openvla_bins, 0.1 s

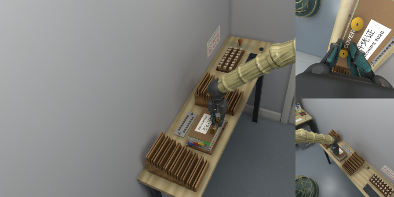R 357 111 1545, 18 68 72, -89 -20 41, 24. Base. Camera 1317, -17 -70 -70

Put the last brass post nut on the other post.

127 127 129 134 155 155 30 128 128 128
